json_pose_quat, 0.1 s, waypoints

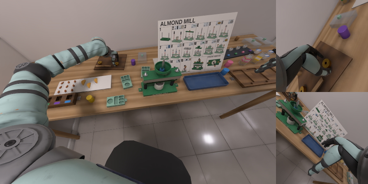R 443 -293 241, 0 0 -100, 92 39 0, 81, tips 13 -10 103, 20 88 104, 5 89 105. L 646 362 32, 0 0 -100, -100 -2 0, 27, tips 13 -12 104, 13 -66 105, 5 -36 62. Base. Head 17 46. Camera 172 24 469, 51 21 -84, 29 -96 -6
{"right": {"position": [0.443, -0.293, 0.241], "rotation": [0.002, -0.552, -0.834, 0.000], "gripper": 0.081, "thumb": [0.013, -0.010, 0.103], "index": [0.020, 0.088, 0.104], "middle": [0.005, 0.089, 0.105]}, "left": {"position": [0.646, 0.362, 0.032], "rotation": [0.001, -0.714, 0.700, 0.002], "gripper": 0.027, "thumb": [0.013, -0.012, 0.104], "index": [0.013, -0.066, 0.105], "middle": [0.005, -0.036, 0.062]}, "base": [0.000, 0.000, 0.000], "head": [0.299, 0.799]}

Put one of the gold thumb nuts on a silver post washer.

{"right": {"thumb": [0.013, -0.010, 0.104]}, "left": {"position": [0.647, 0.361, 0.023], "rotation": [0.002, -0.715, 0.699, 0.001], "gripper": 0.020, "thumb": [0.013, -0.016, 0.104], "index": [0.013, -0.064, 0.105], "middle": [0.005, -0.037, 0.062]}, "base": [0.000, 0.001, 0.000], "head": [0.297, 0.794]}
